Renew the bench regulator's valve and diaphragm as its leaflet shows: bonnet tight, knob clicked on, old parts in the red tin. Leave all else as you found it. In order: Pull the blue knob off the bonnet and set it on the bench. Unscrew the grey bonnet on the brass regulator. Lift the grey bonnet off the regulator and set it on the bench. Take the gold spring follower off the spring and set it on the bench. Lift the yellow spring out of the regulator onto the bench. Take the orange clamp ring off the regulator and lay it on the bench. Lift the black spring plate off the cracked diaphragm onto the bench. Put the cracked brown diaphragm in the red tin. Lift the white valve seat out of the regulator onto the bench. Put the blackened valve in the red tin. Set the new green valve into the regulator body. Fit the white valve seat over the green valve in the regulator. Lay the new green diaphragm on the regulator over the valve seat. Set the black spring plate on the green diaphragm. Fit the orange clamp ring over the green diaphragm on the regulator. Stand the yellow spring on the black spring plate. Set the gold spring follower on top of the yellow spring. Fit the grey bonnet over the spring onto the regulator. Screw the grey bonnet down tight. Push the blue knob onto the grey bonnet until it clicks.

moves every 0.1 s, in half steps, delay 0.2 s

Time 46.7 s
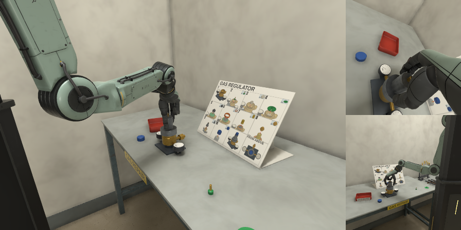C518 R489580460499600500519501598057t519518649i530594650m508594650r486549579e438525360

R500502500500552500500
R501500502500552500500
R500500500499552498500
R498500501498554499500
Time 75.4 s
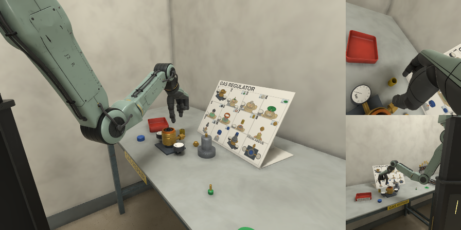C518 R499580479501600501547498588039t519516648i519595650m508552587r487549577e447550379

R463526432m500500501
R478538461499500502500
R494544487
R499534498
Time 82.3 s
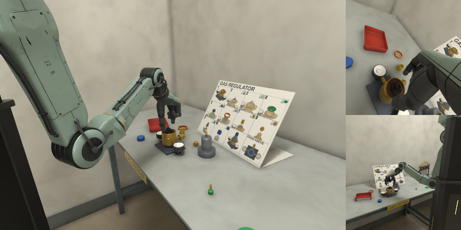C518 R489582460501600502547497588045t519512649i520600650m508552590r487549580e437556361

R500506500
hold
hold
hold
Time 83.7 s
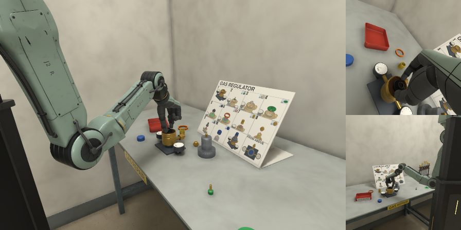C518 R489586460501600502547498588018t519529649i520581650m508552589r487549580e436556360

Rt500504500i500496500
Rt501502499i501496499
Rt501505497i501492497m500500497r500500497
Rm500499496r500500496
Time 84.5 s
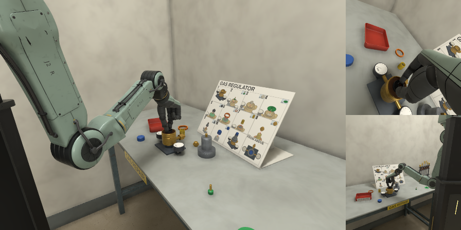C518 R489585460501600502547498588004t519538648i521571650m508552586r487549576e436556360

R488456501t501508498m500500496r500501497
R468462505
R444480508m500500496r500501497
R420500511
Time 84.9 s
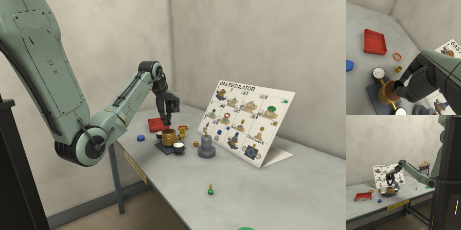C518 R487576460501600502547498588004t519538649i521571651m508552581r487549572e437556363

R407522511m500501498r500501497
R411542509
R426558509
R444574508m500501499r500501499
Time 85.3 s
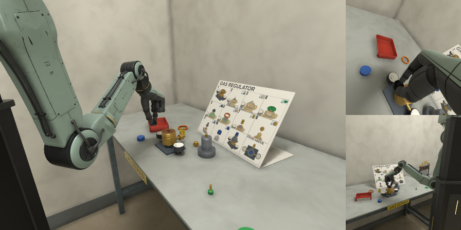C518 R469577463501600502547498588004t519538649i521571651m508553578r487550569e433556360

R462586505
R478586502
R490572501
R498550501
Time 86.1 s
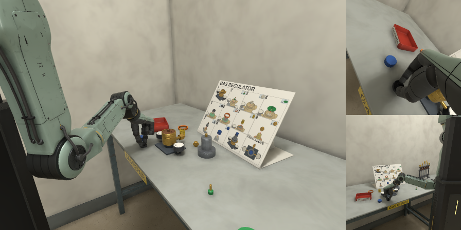C518 R457604464501600502547498588005t519538649i521571651m508554577r487552568e428557351

hold
R500500500
hold
Rt501504499i501496499
Rt499500500i500499500
Rt500499500i500501500
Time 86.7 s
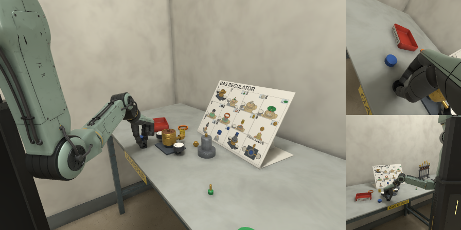C518 R457605464501600502547498588005t519538649i521571651m508554577r487552568e428558351

hold
Rt501499500i500501500
Ri500502500
R500492500t500495500i499506500m500500501r500500501
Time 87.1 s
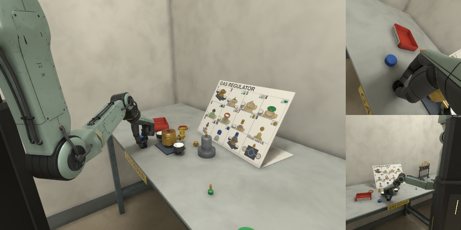C518 R457605464501600502547498588008t519536649i521572651m508554577r487552568e428558351

R500476500t500493500i499509499m500499506r500498505
R506450500t500495499i499507499m500499505r500497508
R514420498t500499500i499503500m500497506r500497508
R534410496t500502500m500498505r500499506
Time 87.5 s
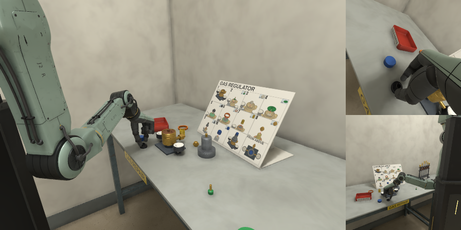C518 R457601464501600502547498588016t519531649i521579650m508553580r487550571e428558351

R562418492498500501500m500499505r500500504
R586438489
R602460487496500501500m499501502
R599486488m499501502r500500501
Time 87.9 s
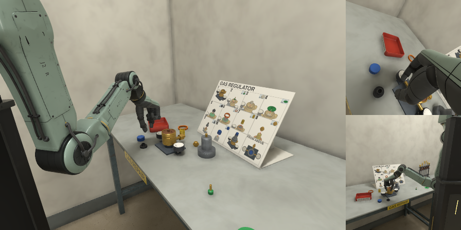C518 R468583463501600502547498588015t519532649i520581651m509551586r487548579e431557356

R583510490
R554528492m500501502
R524536495
R504530499
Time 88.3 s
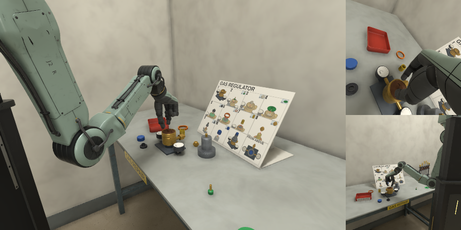C518 R487582460500600500547500588015t519532649i520581651m508552588r487548580e437556362

R498516499
hold
R500500500500500500500
hold
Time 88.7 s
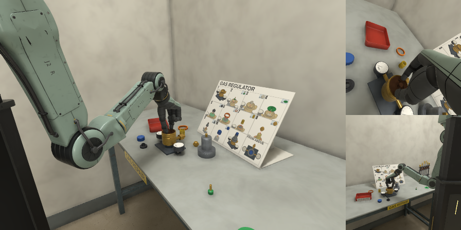C518 R489587460500600500547500588015t519532649i520581651m508552589r487548580e437556361

Rt500504500i501494500
Rt500507500i501493500
Rt500510500i501492500
Rt500505500i501493500
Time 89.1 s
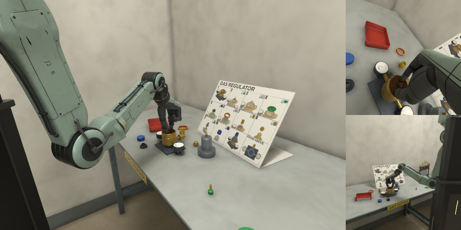C518 R489587460500600500547500588014t519533649i520580651m508552589r487548580e437556361

Rt500505500
Rt501504498i501494498m500500499r500500499
Rt501509497i502490496m500500496r500500497
Rt501509497r500500496
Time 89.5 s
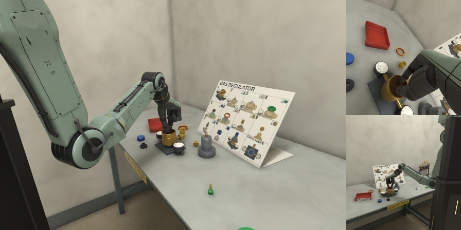C518 R489587460500600500547500588001t520541649i522570651m508552589r487548580e437556361

R500492500t501511496i502489496m500500496r500500496
R500478500t501512496i501488496m500500496r500500497
R500466500t501513496i501487496m500500496r500500497
R500458500i502487495m500500496r500500497
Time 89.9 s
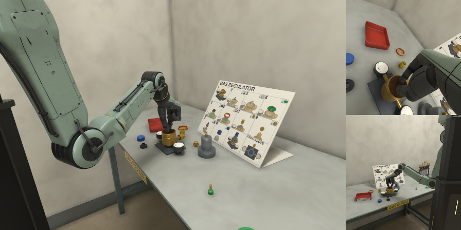C518 R489586460500600500547500588000t520543648i523568650m508553585r487548575e437556361

R495458518t502513496m500500496r500501497
R487462548500496500500r500501497
R480474575500494500500m500500497r500501497
R474488597498494501500
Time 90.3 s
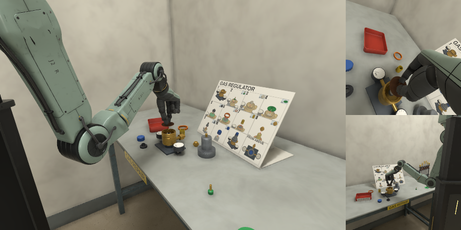C518 R488577463500600500546500589000t519542648i522568649m508553580r487549571e438555364

R471498607500492500500m500501497r500501498
R469500607502492499500
R470498605502492499500
R471498607502492499500r500501499
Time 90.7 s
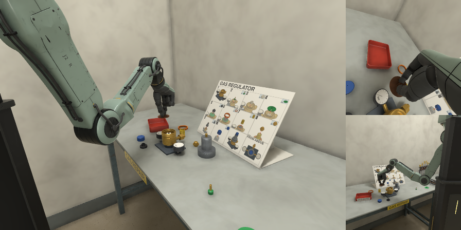C518 R483575481500600499542501591000t519542648i522568649m508553577r487550569e442551379

R471502607502492499500
R471506607502492501500
R473512600502494501500
R476520590502494499500
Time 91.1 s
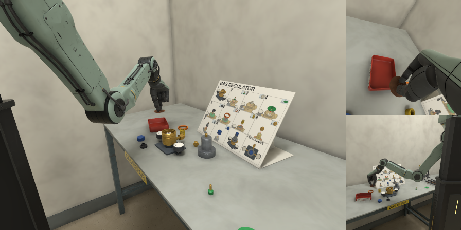C518 R476575505500600499536501593000t519542648i522568649m508554576r487551567e444542397

R479528579504494499500
R483536563504496499500
R487546550504498499500
R490548538502498499500
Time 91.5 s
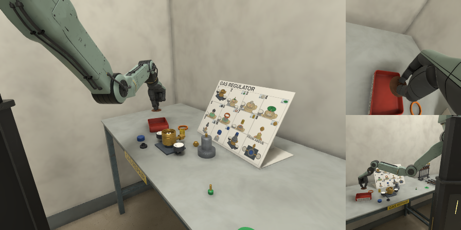C518 R470580527500600499531501595000t519543648i522568649m508554576r487551567e444530412

R495542520502498499500
R500532506
R502518499t503514496i501488496
R502504499
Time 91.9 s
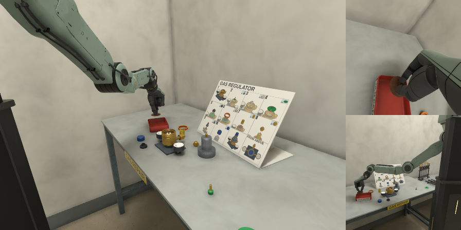C518 R468590534500600499530501595000t519542648i522568649m508554576r487551567e444522420

hold
hold
R510512499
R520526498
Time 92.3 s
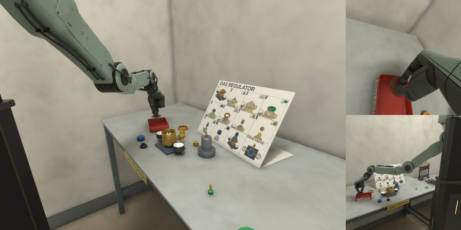C518 R468591534500600500530500595000t520543648i522569650m508554576r487551567e445522420

R516540499
R506550500
R500552500
R498534501
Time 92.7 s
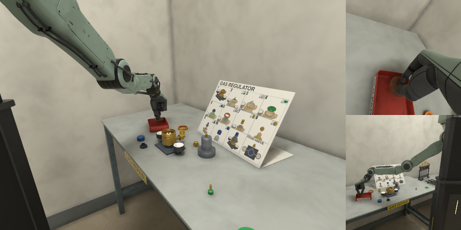C518 R471598534500600499530500595000t520543648i522569650m508554576r487551567e446520422

R498516499
R499506498
hold
hold
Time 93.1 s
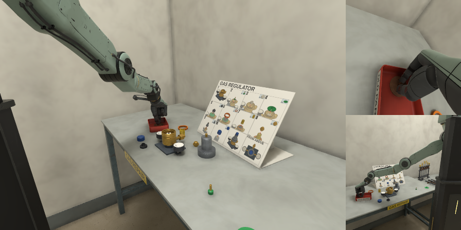C518 R471605534500600500530500595000t520543648i522569650m508554576r487551567e447514426

hold
Rt501506498i501493498
R500500500500498500500t500501500i500500501
Rt500499500i500501500
hold
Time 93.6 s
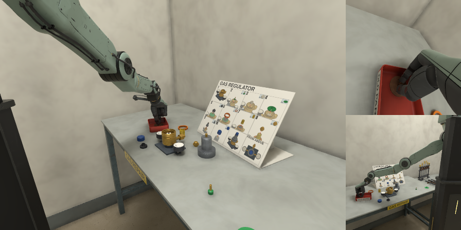C518 R471605534500600500530500595000t520543648i522569650m508554576r487551567e447514426

Rt500500499i500501499
R500498500t501499500
R500480500t500498500i499502500
R500462500500502500500
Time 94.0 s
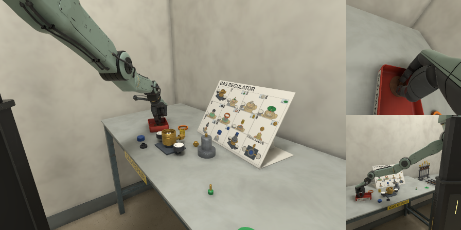C518 R471605534500600500529500596002t519541648i522571650m508554575r487551567e448513427

R500452494i500502500m500500502r500499503
R502448487i500502500m500496505r500499506
R503446482t500499500m500499508r500499506
R506446477500502500500m500500505r500499507
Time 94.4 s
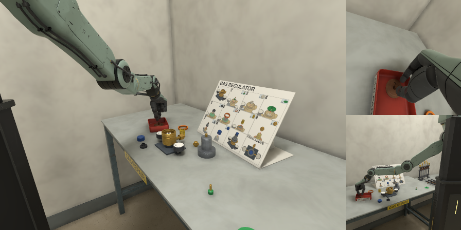C518 R471597533501600500530500595005t520539648i521573650m508553577r487551569e446520422

R510452462500504500500m500500504r500499506
R514456448498504501500m500502505r500499505
R515460437498504501500
R518466426498504501500m500501504
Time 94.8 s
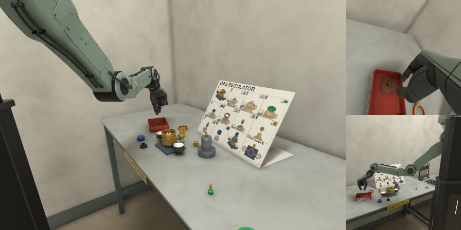C518 R473585526501600501532499595005t520539648i521574650m508551584r487549578e445529414

R519474417498506501500
R523478408498506501500
R523484401498506501500m500500501
R526492397498508501500
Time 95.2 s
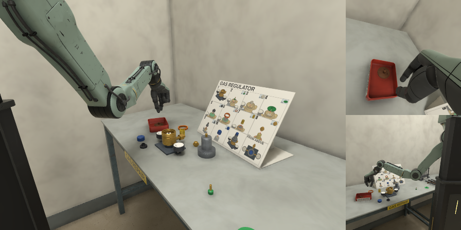C518 R477578510501600501536499593006t520539648i521574650m508553589r487549579e445539401

R526496397498508501500
R524500397498508501500
R524502397496506501500
R526502397496506501500
